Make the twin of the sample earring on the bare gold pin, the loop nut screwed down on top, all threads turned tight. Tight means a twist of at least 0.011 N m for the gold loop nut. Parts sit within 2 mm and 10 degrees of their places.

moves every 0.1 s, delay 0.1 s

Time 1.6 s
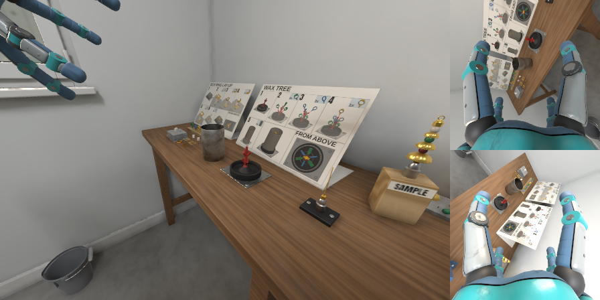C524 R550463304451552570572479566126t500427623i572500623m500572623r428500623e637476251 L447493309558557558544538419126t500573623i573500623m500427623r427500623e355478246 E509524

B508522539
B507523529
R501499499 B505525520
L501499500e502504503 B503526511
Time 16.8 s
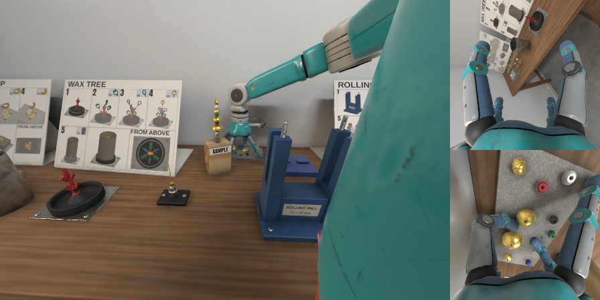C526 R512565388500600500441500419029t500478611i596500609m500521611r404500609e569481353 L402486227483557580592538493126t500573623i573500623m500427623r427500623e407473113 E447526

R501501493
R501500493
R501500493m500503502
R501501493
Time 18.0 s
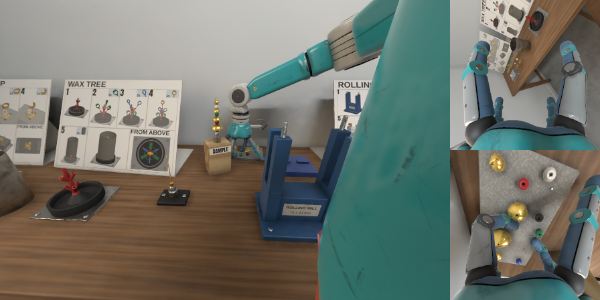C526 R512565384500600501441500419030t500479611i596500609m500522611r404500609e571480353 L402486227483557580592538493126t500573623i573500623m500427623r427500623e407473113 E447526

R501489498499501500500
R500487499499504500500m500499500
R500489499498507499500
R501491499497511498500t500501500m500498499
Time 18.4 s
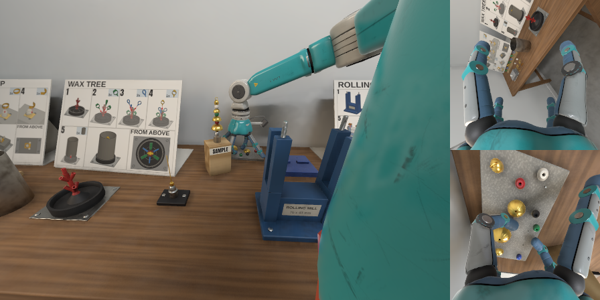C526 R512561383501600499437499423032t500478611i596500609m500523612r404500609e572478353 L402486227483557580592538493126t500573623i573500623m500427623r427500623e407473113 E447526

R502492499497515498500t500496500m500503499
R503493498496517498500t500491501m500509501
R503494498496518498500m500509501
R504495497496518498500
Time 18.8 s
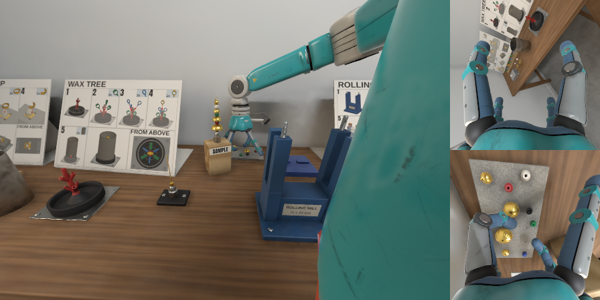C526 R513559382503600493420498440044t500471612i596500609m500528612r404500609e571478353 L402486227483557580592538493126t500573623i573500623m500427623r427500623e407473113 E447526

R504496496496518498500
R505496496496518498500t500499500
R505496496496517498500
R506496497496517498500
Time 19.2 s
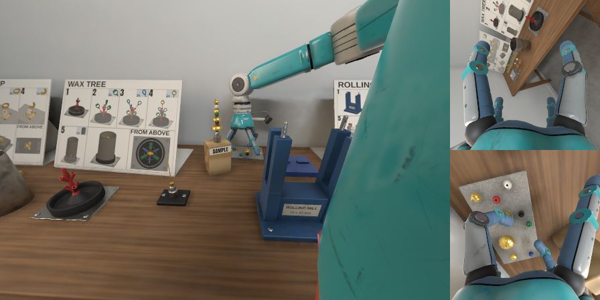C526 R515557381503599486407498463049t500469612i596500609m500531612r404500609e572477353 L402486227483557580592538493126t500573623i573500623m500427623r427500623e407473113 E447526

R506497497496516498500
R505499498496514498500
R503500499497511498500
R502501500498508499500
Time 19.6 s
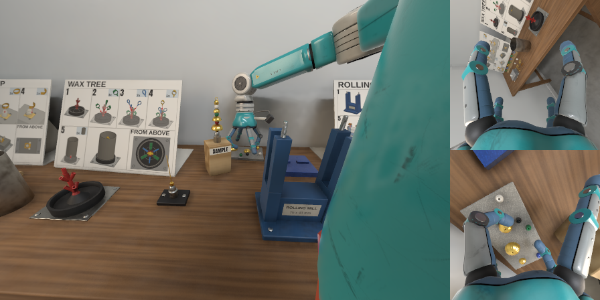C526 R517557380503598480401500484049t500469612i596500609m500531612r404500609e572477353 L402486227483557580592538493126t500573623i573500623m500427623r427500623e407473113 E447526

R502502501499505499500
hold
R500500500
hold
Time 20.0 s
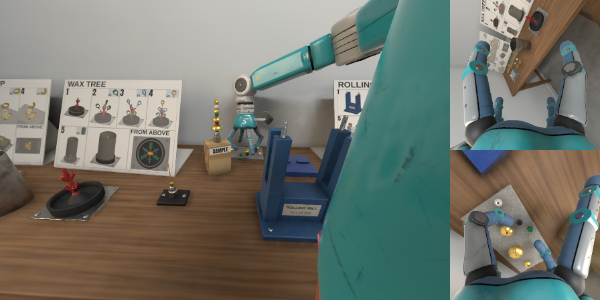C526 R517558380503598479401500488049t500469612i596500609m500531612r404500609e572478353 L402486227483557580592538493126t500573623i573500623m500427623r427500623e407473113 E447526

hold
hold
R500500500
R500502500
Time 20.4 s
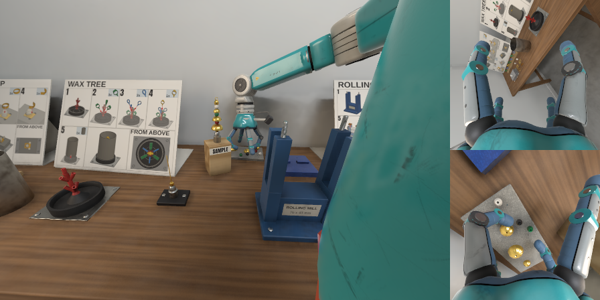C526 R517558380503598479401500488049t500469612i596500609m500531612r404500609e572478353 L402486227483557580592538493126t500573623i573500623m500427623r427500623e407473113 E447526

R501504500
R501505499
R501504499
R501504500
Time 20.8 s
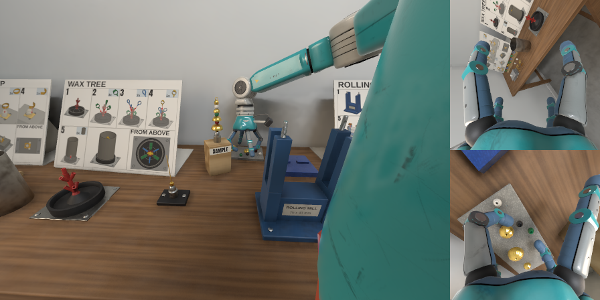C526 R517560380503598479401500488049t500469612i596500609m500531612r404500609e571479353 L402486227483557580592538493126t500573623i573500623m500427623r427500623e407473113 E447526

R501504500
R500504500
R500502499
hold
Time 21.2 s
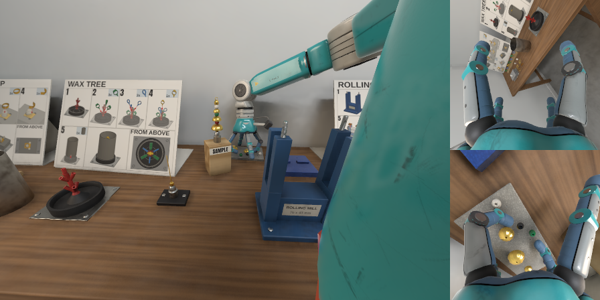C526 R517562380503598479401500488049t500469612i596500609m500531612r404500609e571480353 L402486227483557580592538493126t500573623i573500623m500427623r427500623e407473113 E447526

R501500498
R501500496
R501499495
R501498495
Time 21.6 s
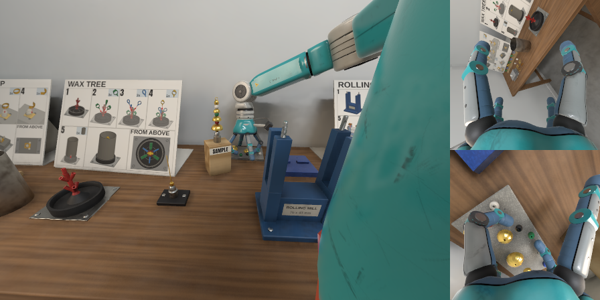C526 R517563379503598479401500488049t500469612i596500609m500531612r404500608e572480352 L402486227483557580592538493126t500573623i573500623m500427623r427500623e407473113 E447526

R501498495r501500501
R501499494r501500501
R501499494
R501499494
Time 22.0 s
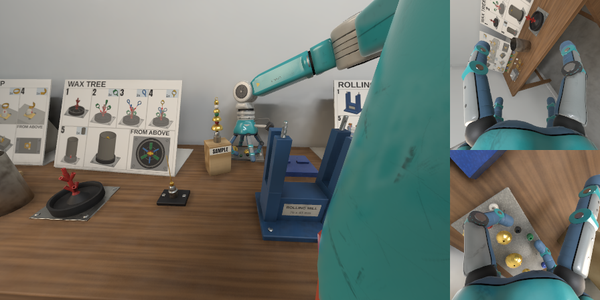C526 R518563377503598479401500488049t500469612i596500609m500531612r403500608e573479352 L402486227483557580592538493126t500573623i573500623m500427623r427500623e407473113 E447526

R501499494
R501499494
R501498494r501500500
R501498495
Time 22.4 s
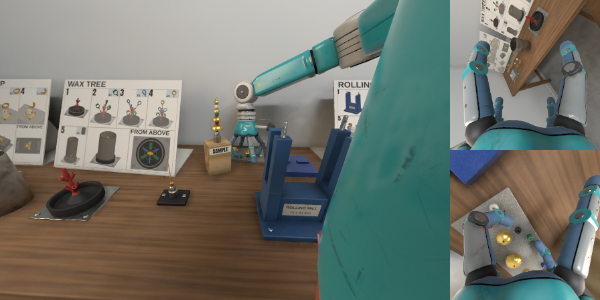C526 R518563374503598479401500488049t500469612i596500609m500531612r404500608e574479352 L402486227483557580592538493126t500573623i573500623m500427623r427500623e407473113 E447526

R501499496r501500501
R500499496r502500502
R500499497r502500501
Rr501500500
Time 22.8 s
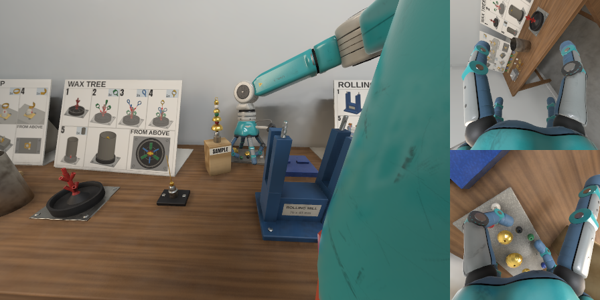C526 R518563373503598479401500488049t500469612i596500609m500531612r405500609e575478352 L402486227483557580592538493126t500573623i573500623m500427623r427500623e407473113 E447526

Rr501500500
Rr502500501
Rr498500496
R501500498r497500496
R501500497r497500495
R500499497r498500496
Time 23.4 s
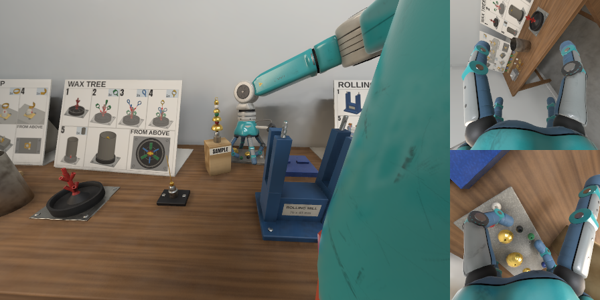C526 R518563373503598480401500488049t500469612i596500609m500531612r404500609e575478352 L402486227483557580592538493126t500573623i573500623m500427623r427500623e407473113 E447526

R500499497r502500499
R500496498r501500499
R500492499r501500498
R499486501r500500497
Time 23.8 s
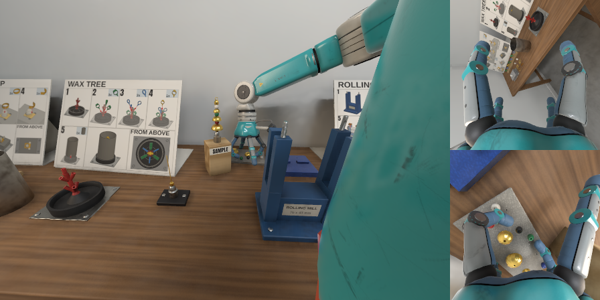C526 R518562372503598479401500488049t500469612i596500609m500531612r406500610e575477352 L402486227483557580592538493126t500573623i573500623m500427623r427500623e407473113 E447526

R498482503500499501500r496500495
R497483506502495501500m500499500r496500496
R495488508503490501500t500505498i499500501m500492497r498500498
R494494509504486502500t500503499i500500499m500497499r497500498
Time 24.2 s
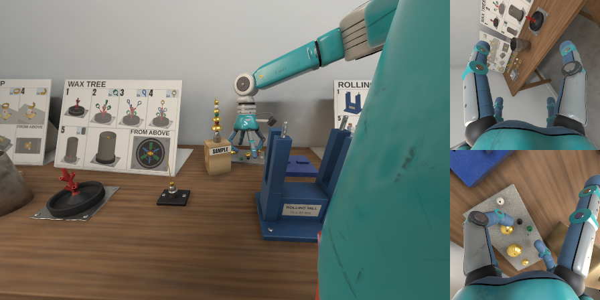C526 R517556374503598481401500483049t500469612i596500609m500531612r406500611e575475352 L402486227483557580592538493126t500573623i573500623m500427623r427500623e407473113 E447526

R493498510504483502500t500504498i499500500m500494497r498500498
R493499511505483502500t500510494i498500502m500486492r500500499
R493499511505483503500t500498501i502500498m500499500r498500498
R492499510505483503500t500499501i502500498m500503502
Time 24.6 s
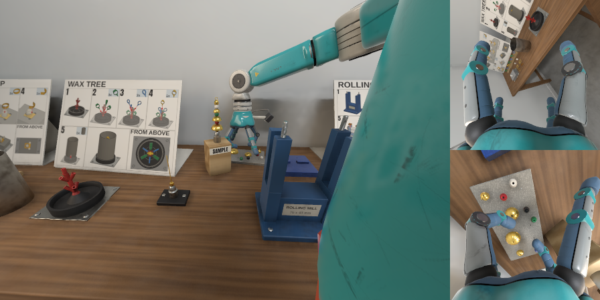C526 R513555379503599489410498457029t500477608i593500612m500519607r406500610e573476353 L402486227483557580592538493126t500573623i573500623m500427623r427500623e407473113 E447526

R492500510505483502500i503500497
R493501510505483502500i503500497
R494502509504485502500
R495501507504487502500
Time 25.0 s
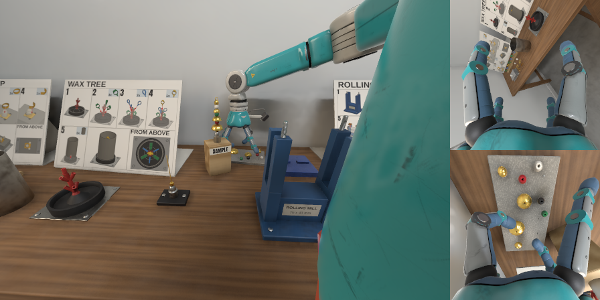C526 R511556383502600496422499438040t500473611i593500612m500526611r404500608e570477353 L402486227483557580592538493126t500573623i573500623m500427623r427500623e407473113 E447526

R495501506503490502500
R496501505502493501500
R497501504501496501500
R499500502501498500500
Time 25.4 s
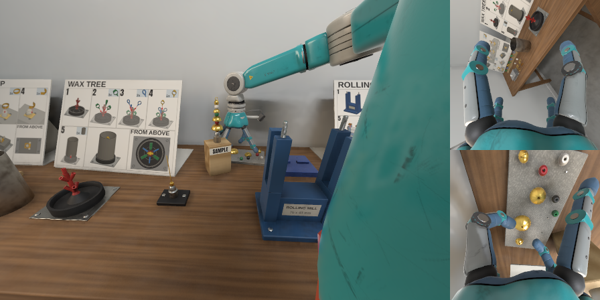C526 R508557386500600500431500428040t500473611i593500612m500527611r404500608e569479353 L402486227483557580592538493126t500573623i573500623m500427623r427500623e407473113 E447526

R500499501
hold
hold
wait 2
R500504500
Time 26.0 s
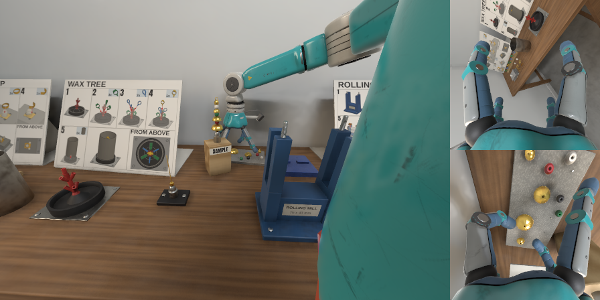C526 R508557386500600500431500427040t500473611i593500612m500527611r404500608e569479353 L402486227483557580592538493126t500573623i573500623m500427623r427500623e407473113 E447526

R501509500
R501512500
R501511500
R500510500
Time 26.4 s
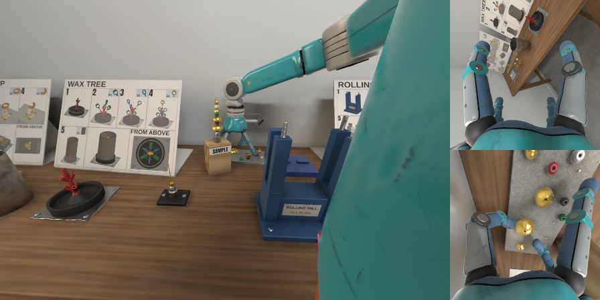C526 R508562386500600500431500427040t500473611i593500612m500527611r404500608e568481353 L402486227483557580592538493126t500573623i573500623m500427623r427500623e407473113 E447526

R500508500
R501505499
R501503499
R501502500
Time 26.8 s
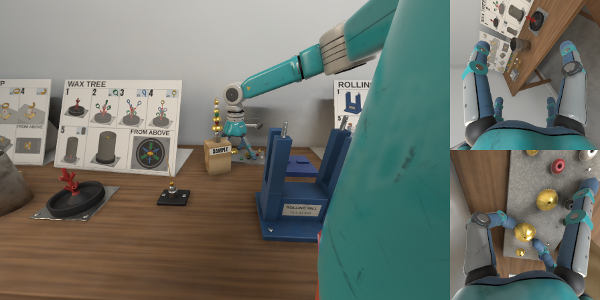C526 R508565386500600500431500427040t500473611i593500612m500527611r404500608e567483353 L402486227483557580592538493126t500573623i573500623m500427623r427500623e407473113 E447526

hold
Ri502500498
Rt500506500i504500497m500496500
hold
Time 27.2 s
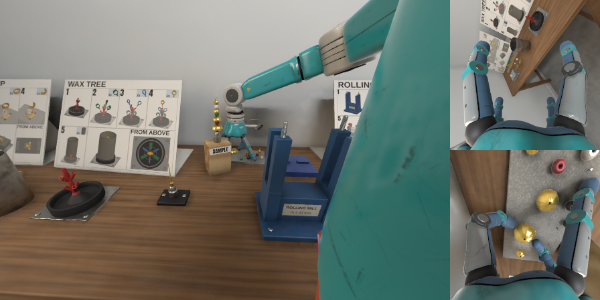C526 R508565386500600500431500427039t500474611i593500612m500526611r404500608e567483353 L402486227483557580592538493126t500573623i573500623m500427623r427500623e407473113 E447526

Rm500495500
Rt500503500m500496500
Rt500502500m500496500
Rt500498500m500500501
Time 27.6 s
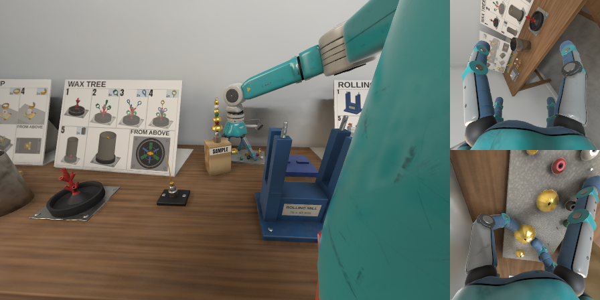C526 R508565386500600500431500427030t500479611i595500610m500522611r404500608e567483353 L402486227483557580592538493126t500573623i573500623m500427623r427500623e407473113 E447526

Rt500500499i501500499m500497499r501500501
Rt500502498i498500501m500494497r505500504
Rt500505497i495500504m500492496
Ri494500505r505500504
Rt500506498i494500505r505500504
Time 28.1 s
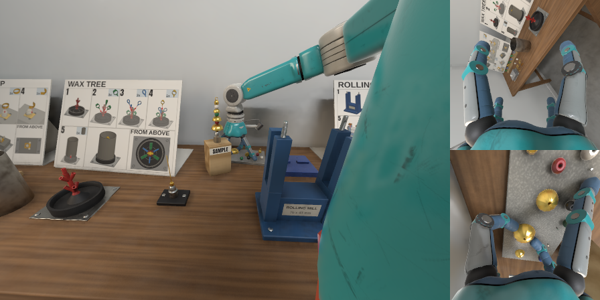C526 R508565386501600500431500427029t500478610i592500612m500520610r408500611e567483353 L402486227483557580592538493126t500573623i573500623m500427623r427500623e407473113 E447526

Ri494500504r505500504
Ri494500504m500492496r506500504
R499499500r506500504
R499493500r506500504
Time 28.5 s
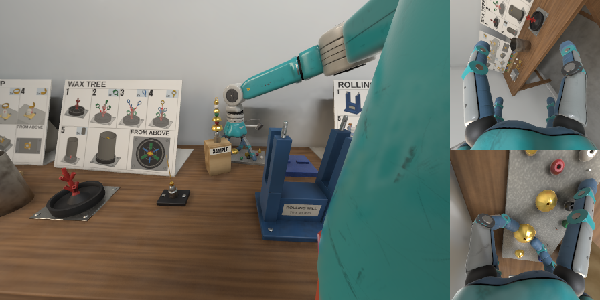C526 R508565386501600500431500427028t500479611i591500613m500521611r413500616e567483353 L402486227483557580592538493126t500573623i573500623m500427623r427500623e407473113 E447526

R500486500r506500503
R501477500500499501500i494500504r506500503
R500469499500498501500i494500503r505500503
R499459500500498500500i494500503r505500503
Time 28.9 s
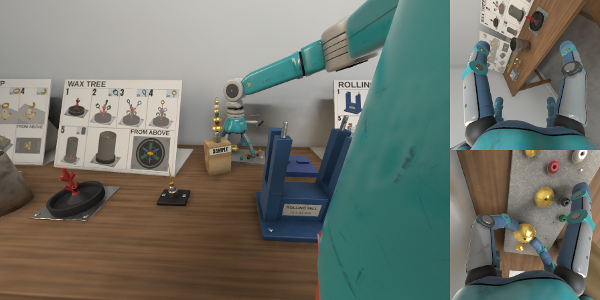C526 R508558386500600500432500427028t500479611i585500617m500521611r420500620e569478353 L402486227483557580592538493126t500573623i573500623m500427623r427500623e408473113 E447526

R499453500501497500500i494500503
R499448500504496501500i494500503
R499446499507495503500
R498445498509495504500
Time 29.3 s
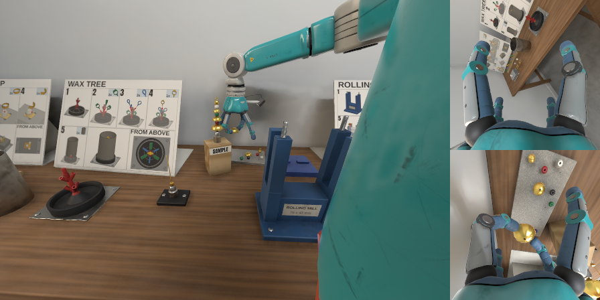C526 R508538387499600504436502423028t500479611i578500621m500521611r424500622e574468352 L402486227483557580592538493126t500573623i573500623m500427623r427500623e408473113 E447526

R495446497512495504500
R492446496514494505500
R490448492514494505500
R485451486513494505500
